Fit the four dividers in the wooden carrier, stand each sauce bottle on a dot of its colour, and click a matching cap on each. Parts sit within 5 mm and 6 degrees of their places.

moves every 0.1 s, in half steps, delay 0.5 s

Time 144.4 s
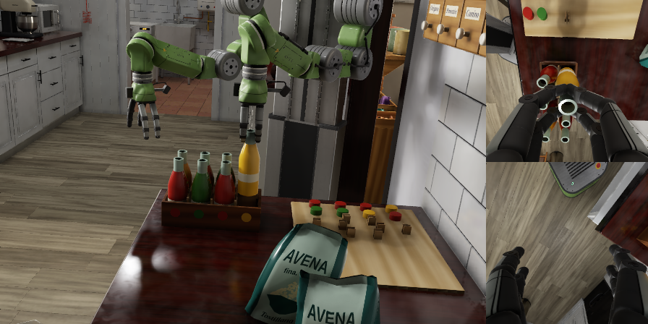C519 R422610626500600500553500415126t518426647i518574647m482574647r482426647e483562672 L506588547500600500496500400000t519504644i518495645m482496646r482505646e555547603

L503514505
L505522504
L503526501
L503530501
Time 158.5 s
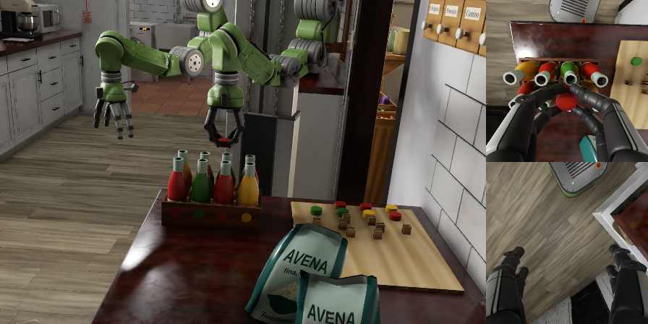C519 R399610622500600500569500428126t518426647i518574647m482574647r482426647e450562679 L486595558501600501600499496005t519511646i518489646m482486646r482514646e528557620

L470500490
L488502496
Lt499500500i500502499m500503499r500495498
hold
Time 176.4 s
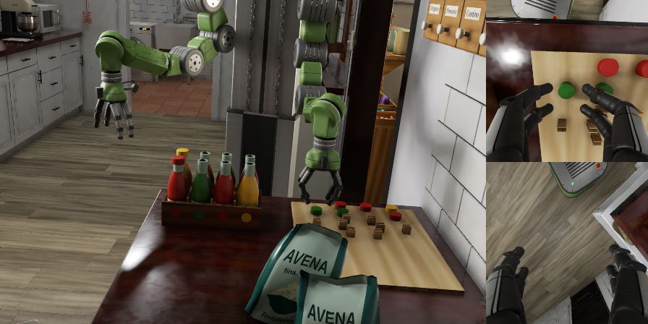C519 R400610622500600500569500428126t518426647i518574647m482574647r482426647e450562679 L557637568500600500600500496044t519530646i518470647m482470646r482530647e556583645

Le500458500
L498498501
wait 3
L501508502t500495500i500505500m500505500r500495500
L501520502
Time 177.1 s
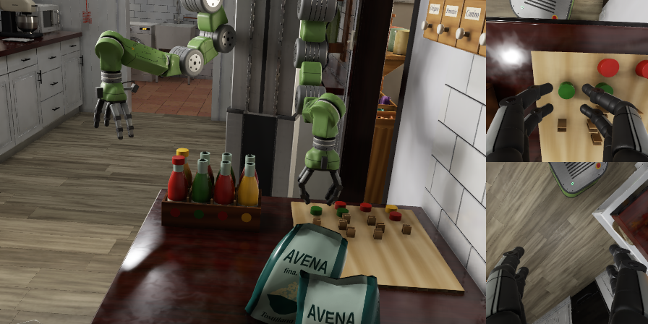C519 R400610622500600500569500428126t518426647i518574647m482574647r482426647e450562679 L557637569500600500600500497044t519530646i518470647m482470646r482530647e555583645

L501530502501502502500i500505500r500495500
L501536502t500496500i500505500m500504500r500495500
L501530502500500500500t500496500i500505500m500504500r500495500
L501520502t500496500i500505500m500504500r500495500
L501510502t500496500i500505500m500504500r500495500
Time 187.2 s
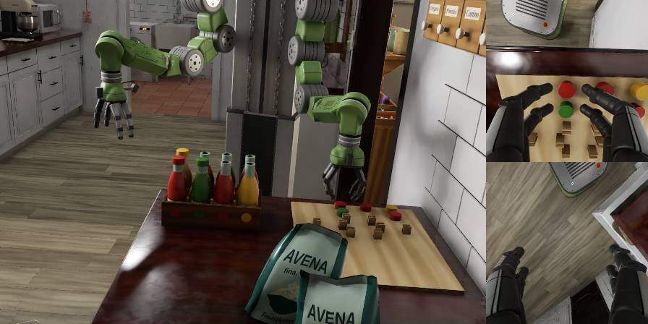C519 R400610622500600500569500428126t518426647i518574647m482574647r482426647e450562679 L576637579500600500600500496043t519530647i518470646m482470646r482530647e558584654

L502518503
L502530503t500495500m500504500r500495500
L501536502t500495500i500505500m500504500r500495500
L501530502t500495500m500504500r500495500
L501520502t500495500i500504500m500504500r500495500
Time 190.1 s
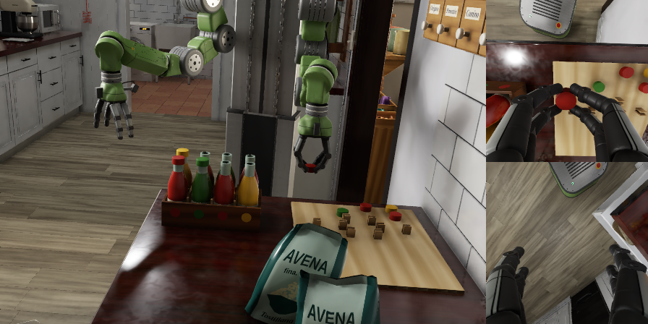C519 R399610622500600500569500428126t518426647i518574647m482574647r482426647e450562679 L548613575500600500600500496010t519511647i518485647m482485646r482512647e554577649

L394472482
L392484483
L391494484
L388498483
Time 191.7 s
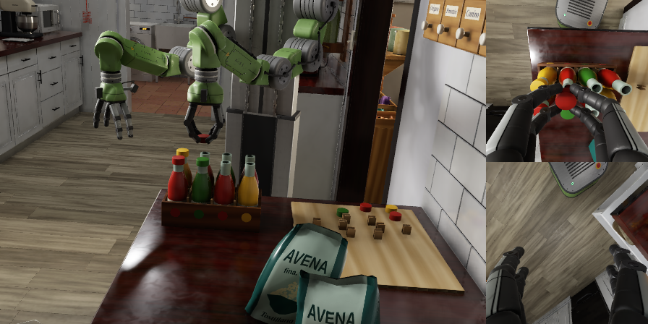C519 R399610622500600500569500428126t518426647i518574647m482574647r482426647e450562679 L476594564500600500600500496010t519511647i518485647m482485646r482512647e521558620

L506498501
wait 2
L503500501
hold
L503504501
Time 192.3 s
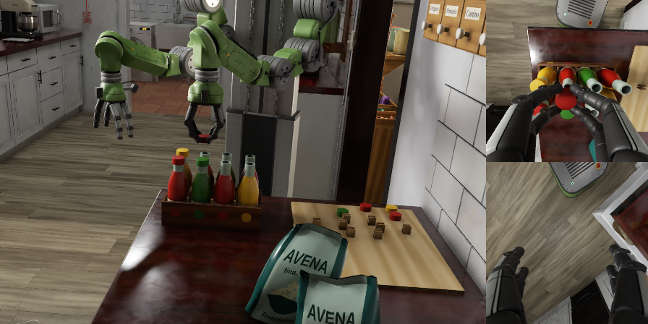C519 R399610622500600500569500428126t518426647i518574647m482574647r482426647e450562679 L476594563500600500600500496010t519511647i518485647m482485646r482512647e521558620

L504512502
L504522502
L504532502e504516502
L504536502e505514504
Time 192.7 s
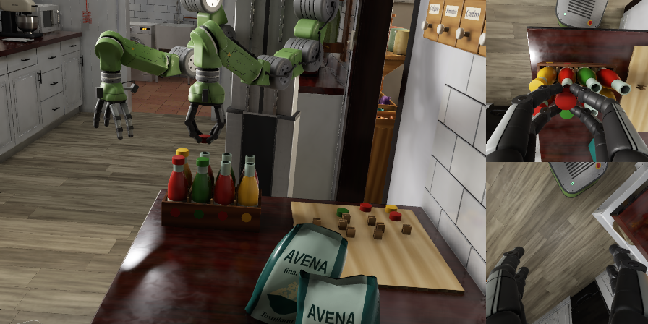C519 R399610622500600500569500428126t518426647i518574647m482574647r482426647e450562679 L476594563500600500600500496010t519511647i518485647m482485646r482512647e521558620

L504532502
L504526502
L504518502
L504512502
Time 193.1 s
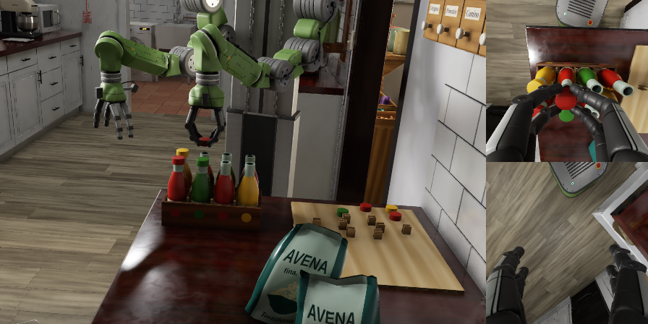C519 R399610622500600500569500428126t518426647i518574647m482574647r482426647e450562679 L476597563500600500600500496010t519511647i518485647m482485646r482512647e522560620

L501504502
hold
hold
L503504501t500498499i500503498m500502499r500498499
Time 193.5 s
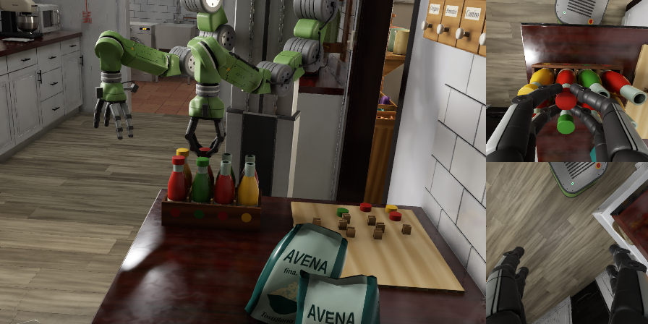C519 R399610622500600500569500428126t518426647i518574647m482574647r482426647e450562679 L477604563500600500600500496009t519511647i518485647m482485646r482512647e523563621

Lt500499500i500501500m500501500r500499500
L504504502t500501500i500499500m500499500r500501500
L504506502i500498500m500498500r500501500
Lt500502500i500498500m500498500r500502500
Lt500503500i500497500m500497500r500503500
L501486502t500508500i500494500m500494500r500507500
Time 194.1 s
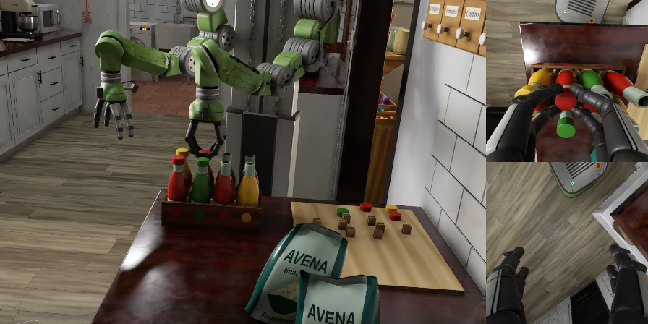C519 R399610622500600500569500428126t518426647i518574647m482574647r482426647e450562679 L477606563500600500600500496009t519511647i518486646m482485646r482512646e523564622

L504470502t500512500i500489500m500489500r500512500
L508454502t500514500i500487500m500486501r500514500
L517448504i500492500m500491501
L538460507m500496500
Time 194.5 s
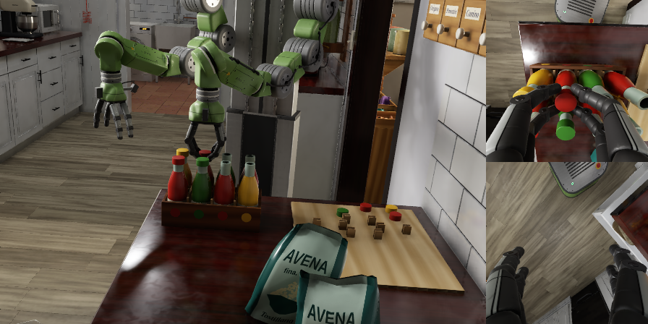C519 R399610622500600500569500428126t518426647i518574647m482574647r482426647e450562679 L477607563500600500600500496013t519513647i518483646m482483646r482513646e523565622

L563482510
L588496513
L604502515
L614504516
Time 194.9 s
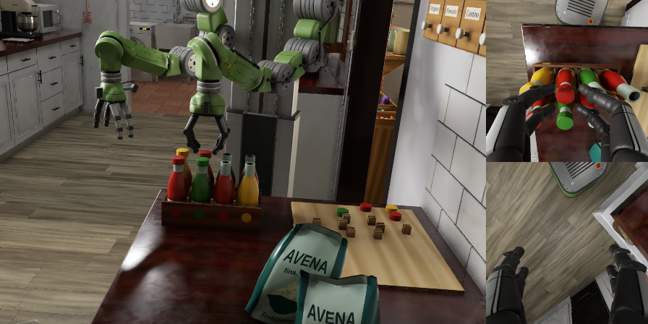C519 R399610622500600500569500428126t518426647i518574647m482574647r482426647e450562679 L477600563500600500600500496039t519527647i518472646m482471646r482526647e523562621

L614504516
L614506516
L614512516
L614520516
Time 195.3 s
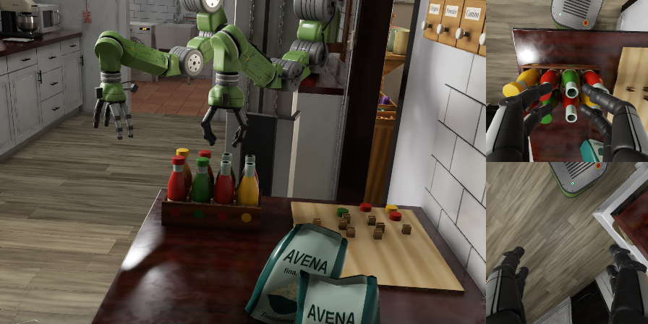C519 R399610622500600500569500428126t518426647i518574647m482574647r482426647e450562679 L492596565499600500600501496043t519530647i518470646m482470646r482529647e530561625

L611528515
L608538515
L606546514
L602552516
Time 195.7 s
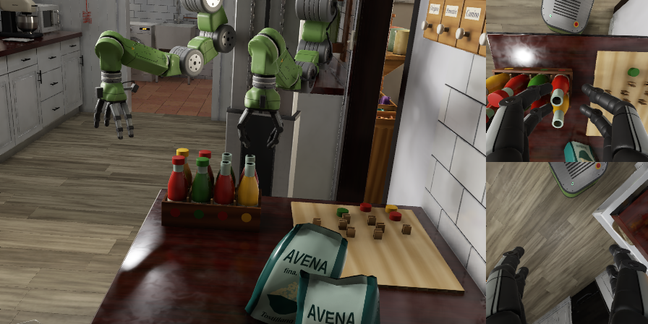C519 R399610622500600500569500428126t518426647i518574647m482574647r482426647e450562679 L515597568499600500600501496043t519530647i518470646m482470646r482530647e542563634

L599556516
L597556515
L597558515
L597556515
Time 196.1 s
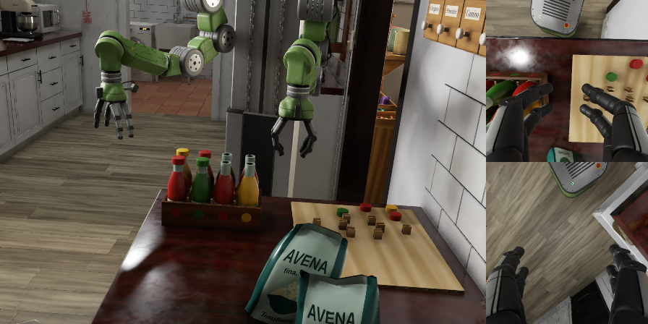C519 R399610622500600500569500428126t518426647i518574647m482574647r482426647e450562679 L538604571499600500600501496043t519530647i518470646m482470646r482530647e551567642

L597556515
L597556515
L594554514
L586546512
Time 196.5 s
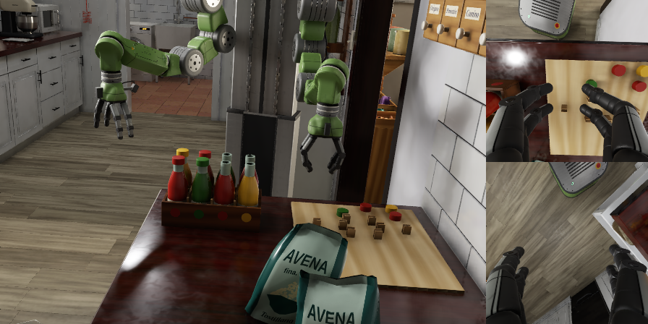C519 R399610622500600500569500428126t518426647i518574647m482574647r482426647e450562679 L557614573499600500600501496043t519530647i518470646m482470646r482530647e556573647

L573540511
L550528509
L532518506
L517508504
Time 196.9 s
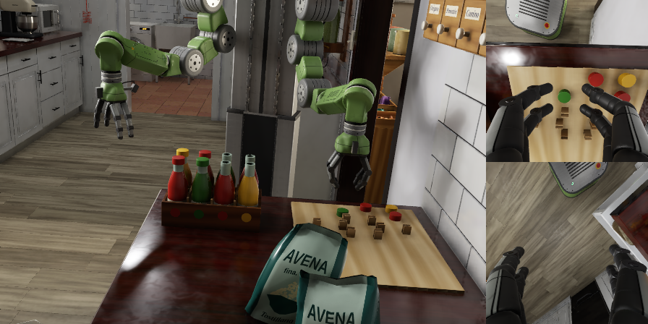C519 R400610622500600500569500428126t518426647i518574647m482574647r482426647e450562679 L580628577499600500600501496043t519530647i518470646m482470646r482530647e559578649

hold
hold
hold
hold
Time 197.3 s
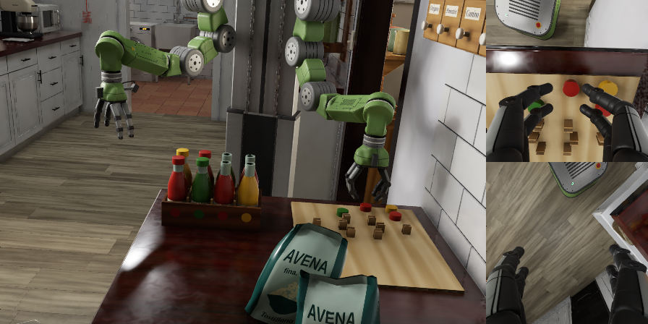C519 R400610622500600500569500428126t518426647i518574647m482574647r482426647e450562679 L593636578499600500600501496043t519530647i518470646m482470646r482530647e562580648

hold
L497498502
hold
hold
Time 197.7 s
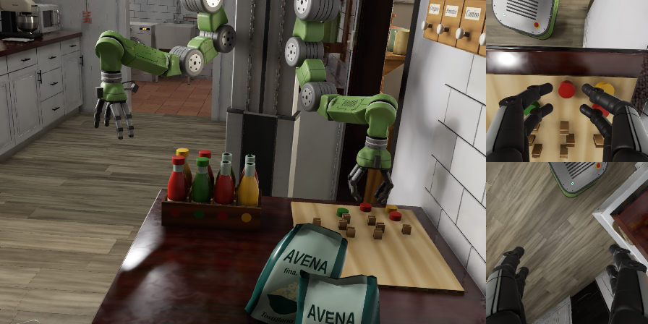C519 R400610622500600500569500428126t518426647i518574647m482574647r482426647e450562679 L595637578500600500600500496043t519530647i518470646m482470646r482530647e562580648

hold
L501508502t500495500i500504500m500504500r500495500
L501518502
L502530503t500495500i500504500m500504500r500495500
L500534504t500495500i500504500m500504500r500495500
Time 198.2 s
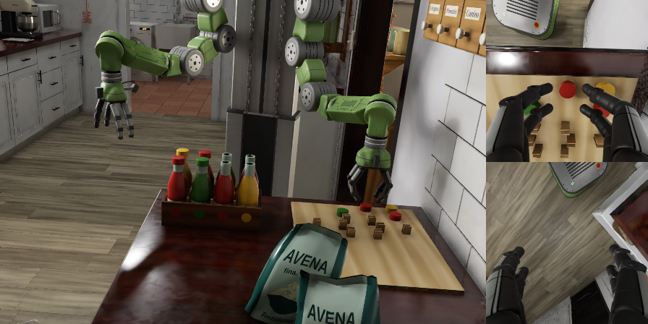C519 R400610622500600500569500428126t518426647i518574647m482574647r482426647e450562679 L594637578500600500600500496043t519530647i518470646m482470646r482530647e562580648

L499530503t500495500i500504500m500504500r500495500
L500520500t500495500i500504500m500504500r500495500
L501510502t500495500i500504500m500504500r500495500
L499502503t500495500i500504500m500504500r500495500
Lt500495500i500504500m500504500r500495500
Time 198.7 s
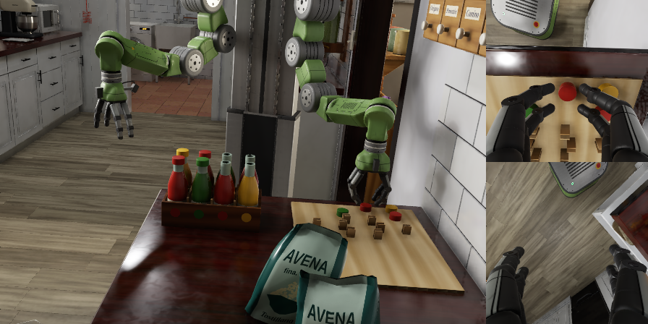C519 R400610622500600500569500428126t518426647i518574647m482574647r482426647e450562679 L594640578500600500600500496035t519525647i518474646m482473646r482525647e562581648

Lt500495500i500504500m500504500r500495500
Lt500495500i500504500m500504500r500495500
Lt500495500i500504500m500504500r500495500
L499502503t500494500i500504500m500504500r500495500
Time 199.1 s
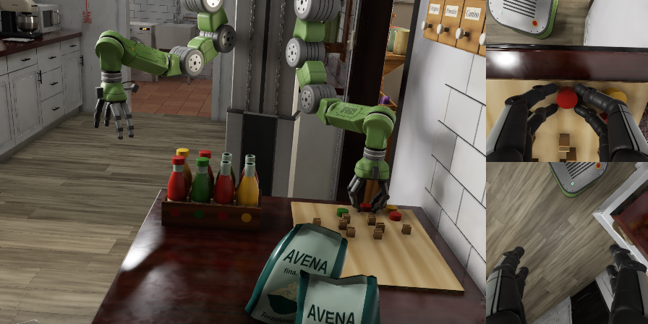C519 R400610622500600500569500428126t518426647i518574647m482574647r482426647e450562679 L595645578500600500600500496024t519519647i518478646m482478646r482519646e562582648

Lt500494499i500499500m500504500r500498500
L499500503t500498499i500503499m500502499r500497499
L498490504t500498498i500506498m500504498r500495498
L497474502
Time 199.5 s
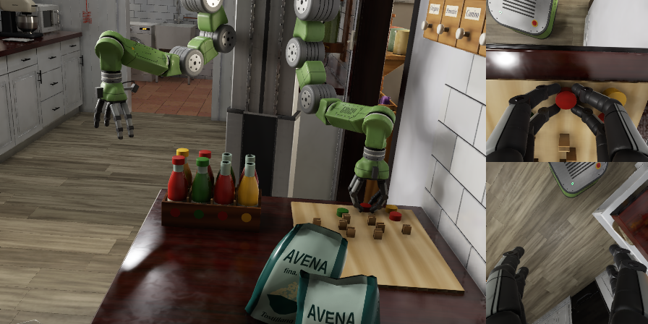C519 R400610622500600500569500428126t518426647i518574647m482574647r482426647e450562679 L595645578500600500600500496014t519514647i518483646m482482646r482514647e562582648

L483454496r500496498
L467442492i500504499m500503499
L443438484
L422440478
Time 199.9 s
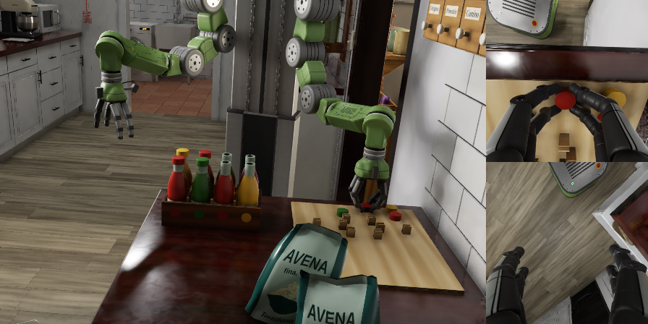C519 R400610622500600500569500428126t518426647i518574647m482574647r482426647e450562679 L595645578500600500600500496011t519510647i518483647m482484647r482512647e562582648

L413442474
L411442475
L413442474
L411442475
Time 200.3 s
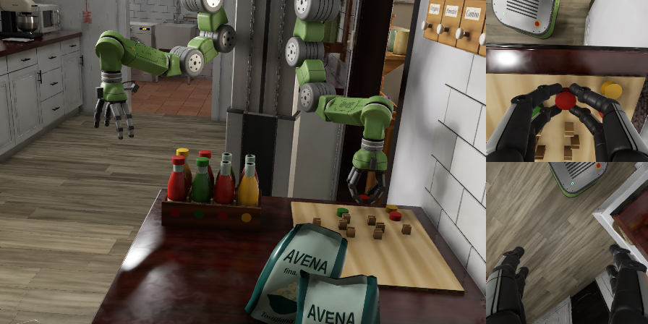C519 R400610622500600500569500428126t518426647i518574647m482574647r482426647e450562679 L591637578500600500600500496010t519511646i518485646m482485646r482511646e561581649

L411442475
L413442474
L413440474
L411442475
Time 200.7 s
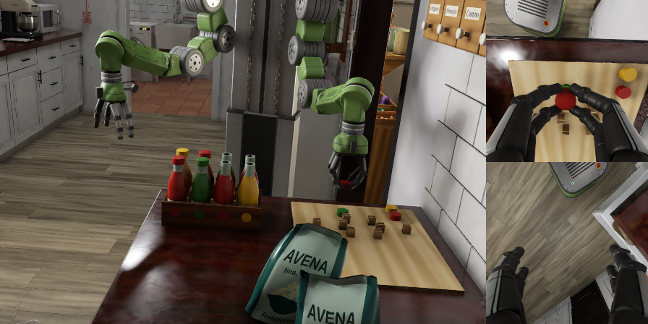C519 R399610622500600500569500428126t518426647i518574647m482574647r482426647e450562679 L574624572500600500600500496010t519511646i518485647m482485646r482511646e559578646

L410446474
L409450475
L408456473
L405462472
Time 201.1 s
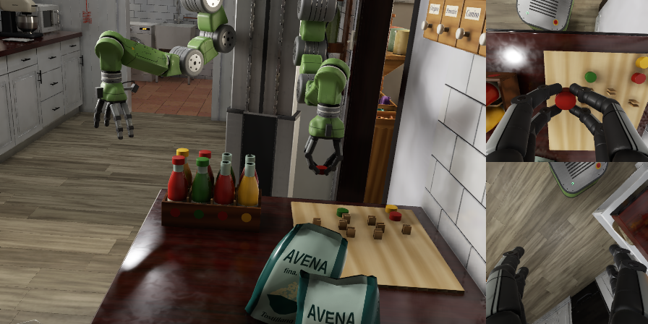C519 R400610622500600500569500428126t518426647i518574647m482574647r482426647e450562679 L555612567500600500600500496010t519511646i518485647m482485646r482511646e555572640

L400474473
L398482472
L399490471
L401494470
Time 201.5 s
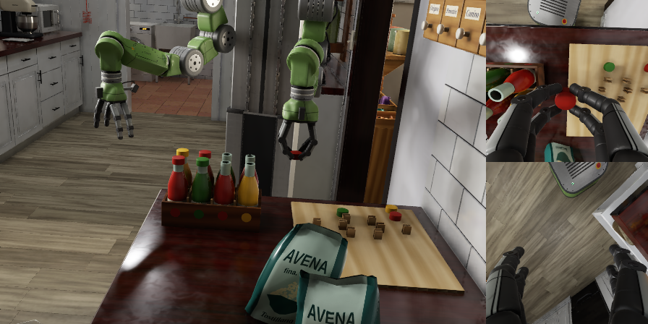C519 R399610622500600500569500428126t518426647i518574647m482574647r482426647e450562679 L535601561500600500600500496010t519511646i518485647m482485646r482511646e549565632

L413496474
L429498481
L449500487
L470498493
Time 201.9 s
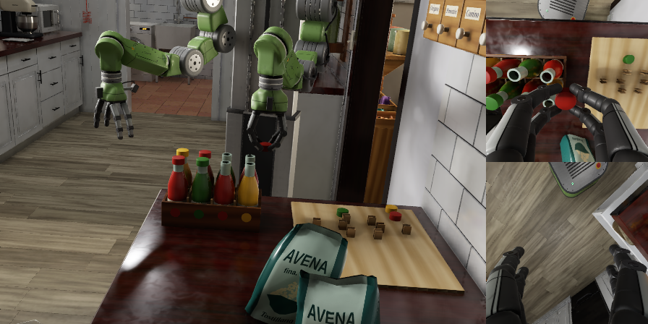C519 R399610622500600500569500428126t518426647i518574647m482574647r482426647e450562679 L517595556500600501600500496010t519511646i518485647m482485646r482511646e540560622

L489498497
hold
hold
hold
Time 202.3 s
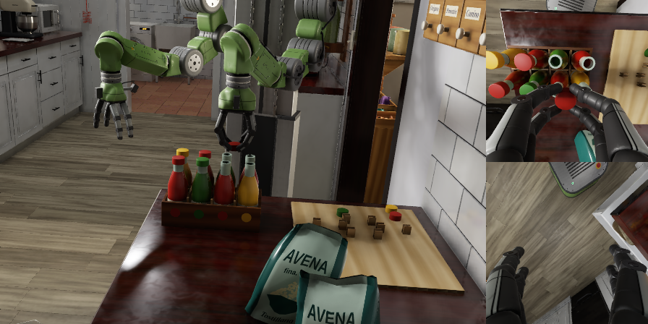C519 R399610622500600500569500428126t518426647i518574647m482574647r482426647e450562679 L495594549501600501600499496010t519511646i518485647m482485646r482511646e529557613

hold
Li500505498
L506500501
hold
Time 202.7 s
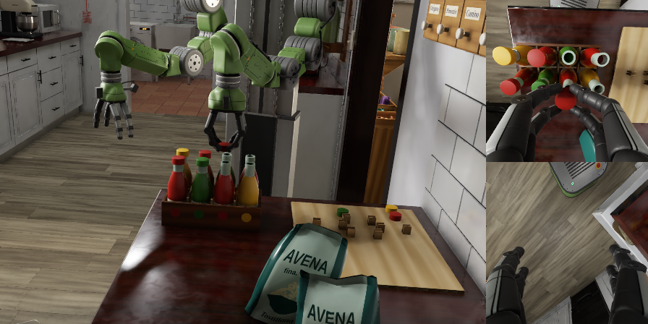C519 R399610622500600500569500428126t518426647i518574647m482574647r482426647e450562679 L490594548500600500600500496010t519511646i518485647m482485646r482511646e526557611

L504498502
hold
hold
L504512502
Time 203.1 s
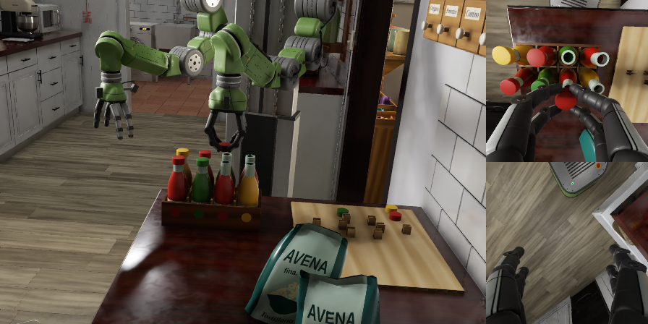C519 R399610622500600500569500428126t518426647i518574647m482574647r482426647e450562679 L490594548500600500600500496010t519511646i518485646m482485646r482511646e526557611

L506528501e501512502
L504540500e503516505
L504540500
L506536501
L504526502
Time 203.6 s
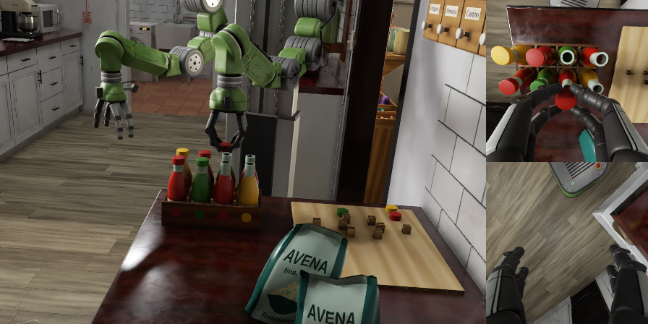C519 R399610622500600500569500428126t518426647i518574647m482574647r482426647e450562679 L491595548500600500600500496010t519511646i518485646m482485646r482511646e526557611

L502514503
L501504502
hold
hold
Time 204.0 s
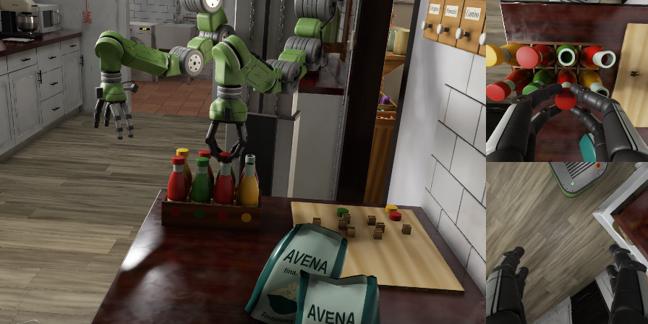C519 R399610622500600500569500428126t518426647i518574647m482574647r482426647e450562679 L491601547500600500600500496010t519511646i518485646m482485646r482511646e527561612

Li500503499r500497499
L503502501t500499500i500501500m500501500r500499500
L504504502t500501500i500499500m500499500r500501500
L502504503t500502500i500499500m500498500
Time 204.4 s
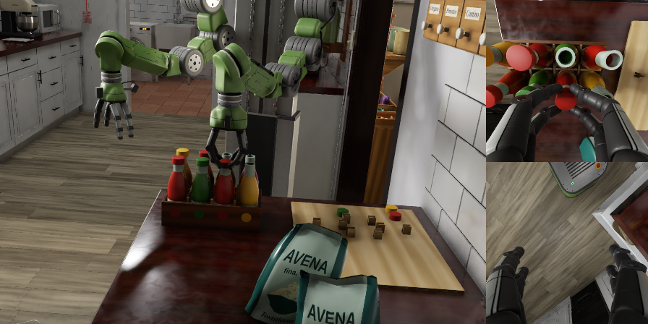C519 R399610622500600500569500428126t518426647i518574647m482574647r482426647e450562679 L491606547500600500600500496010t519511646i518485646m482485646r482511646e528563613

L502506503t500502500i500498500m500498500r500502500
L501502502t500503500i500497500m500497500r500503500
L503488501t500507500i500494500m500494500r500508500
L504470502t500512500i500489500m500489500r500513500
L507454503t500514500i500487500m500487500r500515500
L513448506i500491500m500491500
